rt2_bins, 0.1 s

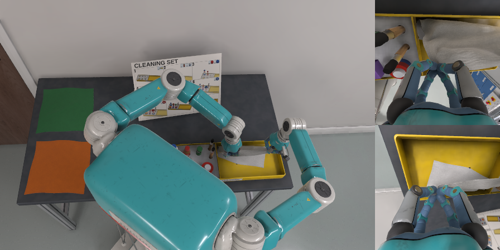R 527 -206 920, -10 11 -99, 6 99 10, 3, tips 0 -11 122, 7 0 120, 0 5 119, -8 0 121. L 404 -73 918, 5 -13 -99, 100 -6 5, 0, tips 0 6 118, 8 0 120, 0 -8 120, -5 0 118. Base. Camera -219 -175 2167, 43 23 -87, 59 -80 8

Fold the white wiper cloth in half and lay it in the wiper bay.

0 128 128 128 128 128 128 255 128 128 128 128 128 128 128 128 128 128 128 128 128 128 128 128 128 128 255 128 128 128 128 128 128 128 128 128 128 128 128 128 128 128
